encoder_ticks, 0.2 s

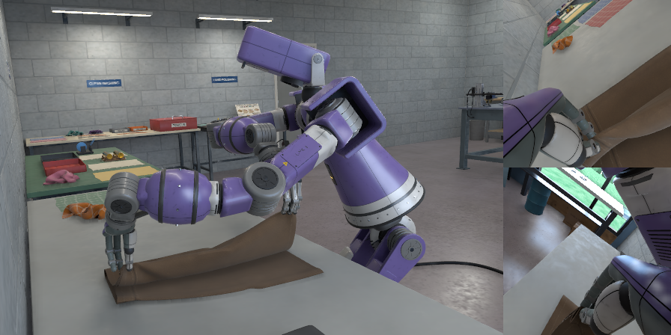R joints 109 -1 -91 117 79 -53 4, 203 208 949, -3 5 -100, -43 90 6, 0, tips 15 46 121, 18 59 125, 4 56 124, -12 53 122. L joints 82 38 -29 51 79 -83 -71, 616 321 869, 4 2 -100, -42 91 0, 0, tips 21 -42 123, 23 -58 126, 4 -51 124, -12 -48 122. Torso joints 410. Base. Camera 362 1250 1257, -6 -98 -18, -100 7 -5
3284,2036,1017,3383,2952,1441,2089,0,15,46,121,18,59,125,4,56,124,-12,53,122,2986,2477,1721,2630,2948,1105,1245,0,21,-42,123,23,-58,126,4,-51,124,-12,-48,122,410,0,0,2048

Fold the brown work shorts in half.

3263,2007,995,3359,2917,1442,2098,0,19,70,108,20,38,116,4,47,120,-12,53,122,2983,2478,1723,2623,2949,1109,1235,0,20,-72,107,19,-34,115,5,-44,121,-12,-49,122,409,0,0,2048
